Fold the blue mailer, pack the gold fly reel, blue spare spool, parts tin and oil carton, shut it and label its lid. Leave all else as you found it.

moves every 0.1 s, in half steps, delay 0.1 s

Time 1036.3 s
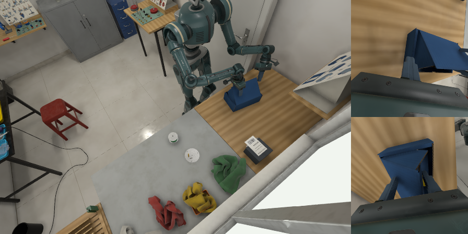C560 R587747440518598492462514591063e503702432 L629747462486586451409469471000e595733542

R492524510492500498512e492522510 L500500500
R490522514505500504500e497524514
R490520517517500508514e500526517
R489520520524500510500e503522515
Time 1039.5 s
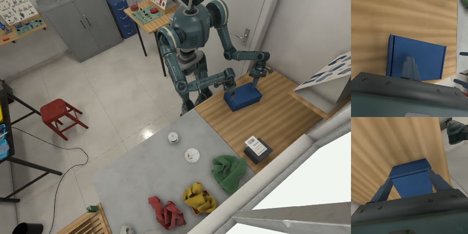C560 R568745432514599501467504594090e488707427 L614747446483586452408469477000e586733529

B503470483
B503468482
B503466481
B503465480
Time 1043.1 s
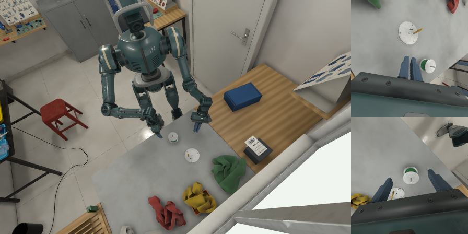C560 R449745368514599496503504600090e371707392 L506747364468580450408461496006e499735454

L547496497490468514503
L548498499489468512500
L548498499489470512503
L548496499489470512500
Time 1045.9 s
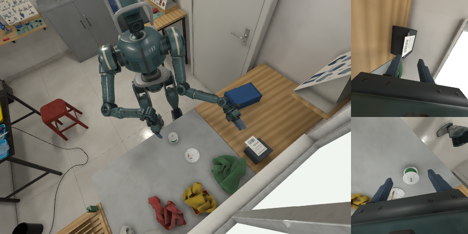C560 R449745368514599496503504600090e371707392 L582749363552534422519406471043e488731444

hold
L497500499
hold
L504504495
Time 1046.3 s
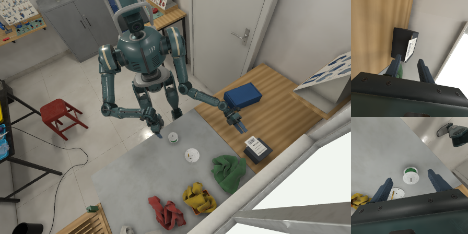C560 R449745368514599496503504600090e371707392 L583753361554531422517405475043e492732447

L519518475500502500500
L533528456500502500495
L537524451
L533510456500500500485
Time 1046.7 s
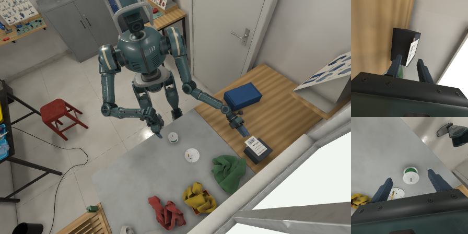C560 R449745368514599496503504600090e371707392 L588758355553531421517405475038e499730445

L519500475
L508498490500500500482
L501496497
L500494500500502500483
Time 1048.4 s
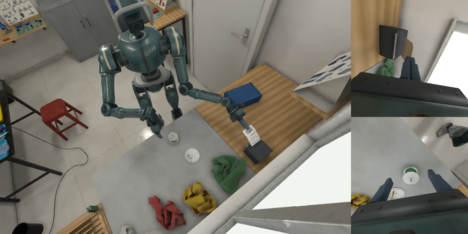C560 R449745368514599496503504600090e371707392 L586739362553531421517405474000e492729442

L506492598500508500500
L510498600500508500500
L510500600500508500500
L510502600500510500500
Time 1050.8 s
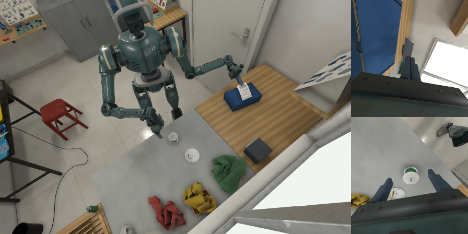C560 R449745368514599496503504600090e371707392 L593737446535531411511405471000e503742493

L505524507500502500500
L507548514
L502554521
L496548522
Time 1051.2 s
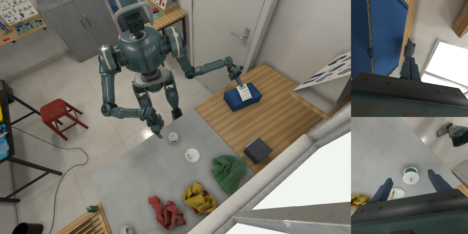C560 R449745368514599496503504600090e371707392 L594744448534531411511405471000e503742494

L494540519
L496534512
L497528507
L498520504500502500510
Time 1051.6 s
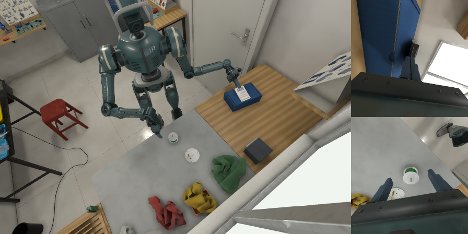C560 R449745368514599496503504600090e371707392 L593752452534531411511405471000e500742495

L499506503500502500509
L499496503
hold
hold
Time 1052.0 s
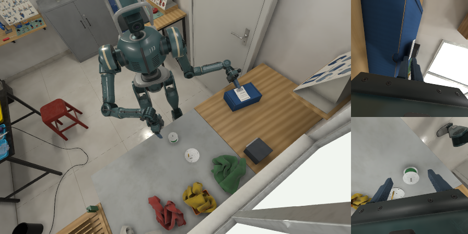C560 R449745368514599496503504600090e371707392 L593753452533531411510405471008e500742495

L498500504e498502494
L495500511
L491500523
L486500533
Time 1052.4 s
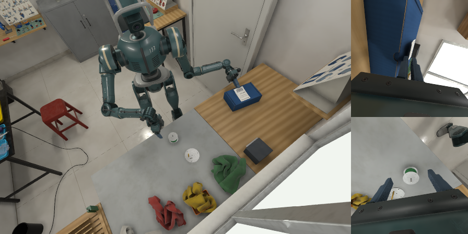C560 R449745368514599496503504600090e371707392 L592753454534531411510405471008e500742495

L490500524
hold
hold
L502484496512500507492
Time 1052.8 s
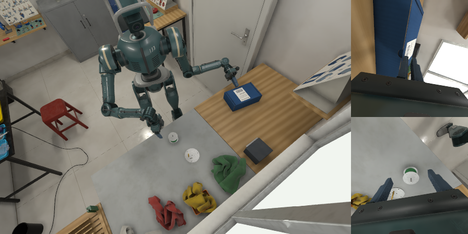C560 R449745368514599496503504600090e371707392 L590753458534531411510405471008e498742498

L505472489524500510500
L514482464528498510500
L523500438528498510500
L527508426527500511500
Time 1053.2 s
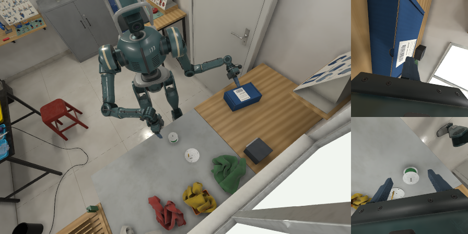C560 R449745368514599496503504600090e371707392 L593750452531548418517412456000e502741499

L529510425527500511500
L529508425527500511500
L525510430526500509500e554480458
L516522455516500506500
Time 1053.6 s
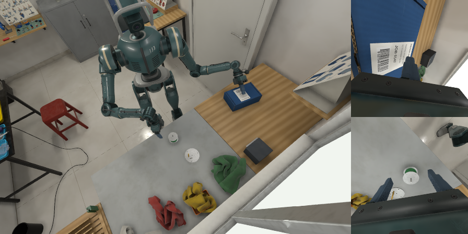C560 R449745368514599496503504600090e371707392 L599752435526566429523425439000e514738493

L507532478506500501500
L501524494
hold
L498496501
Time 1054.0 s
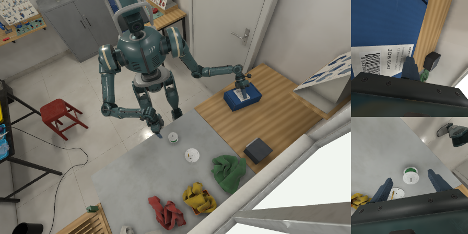C560 R449745368514599496503504600090e371707392 L600756431526569433524428435000e517737489

L496486508
L486486533
L478496556
L483512543
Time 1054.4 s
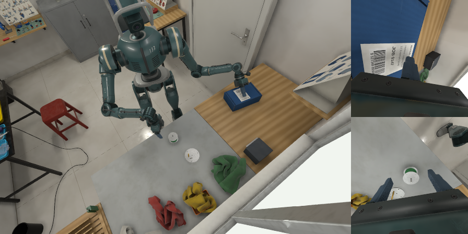C560 R449745368514599496503504600090e371707392 L598754436526569433524428435000e516737491

L495520518
L499516503
hold
L498494501
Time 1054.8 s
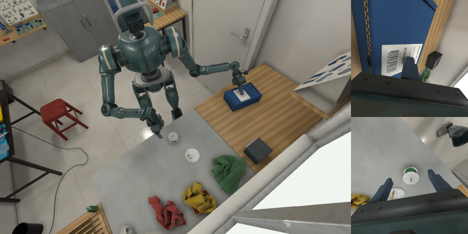C560 R449745368514599496503504600090e371707392 L597757440526569432524428435000e513738494

L497486507
L488486532
L480496555
L483512543
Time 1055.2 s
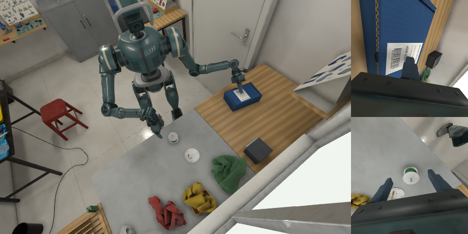C560 R449745368514599496503504600090e371707392 L595755445526569433525428435000e512738496

L494520516
L499516503
L499500503500500500510
L497470507501500502507
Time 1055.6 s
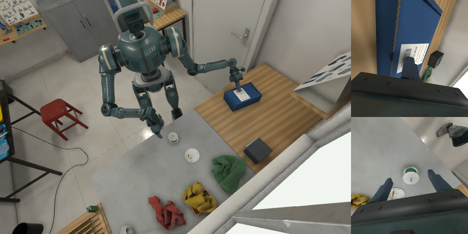C560 R449745368514599496503504600090e371707392 L593757449526569432524428435000e509739499

L495440513501500502515
L493430522
L487442531500500500522
L488446535
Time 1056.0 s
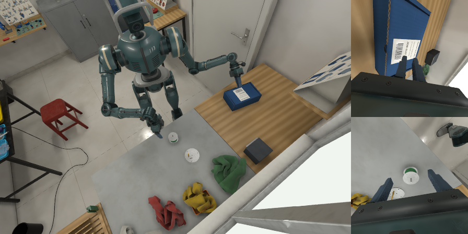C560 R449745368514599496503504600090e371707392 L592745452526569433525428435019e511738501

L488448535500500500516
L486448533
L485450532
L492470520
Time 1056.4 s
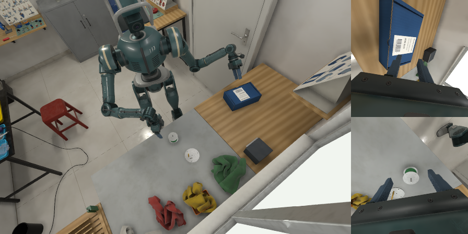C560 R449745368514599496503504600090e371707392 L589733460526569433525428435040e513736506

hold
hold
hold
hold
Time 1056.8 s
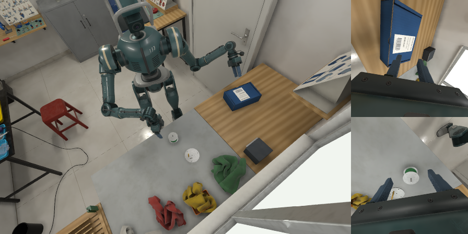C560 R449745368514599496503504600090e371707392 L588731462526570433525428435040e514736507

hold
hold
hold
hold
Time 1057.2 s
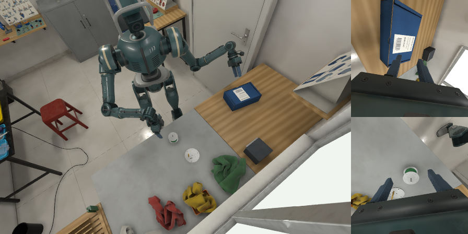C560 R449745368514599496503504600090e371707392 L588731462526569433525428435040e514736507

hold
hold
hold
hold
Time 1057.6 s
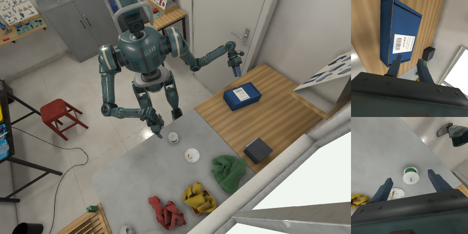C560 R449745368514599496503504600090e371707392 L588731462526569433525428435040e514736507

done
